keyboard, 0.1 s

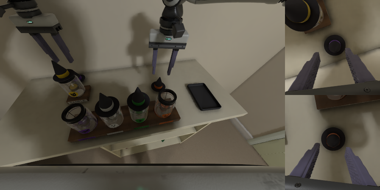R 89 286 364, 1 100 0, -100 1 10, 59. L -377 253 411, 0 100 -1, -100 0 1, 59. Base. Head 0 52. Camera 1308, 0 79 61, 100 0 0

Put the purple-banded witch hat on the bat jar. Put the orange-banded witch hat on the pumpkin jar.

L> a2 f11 w4
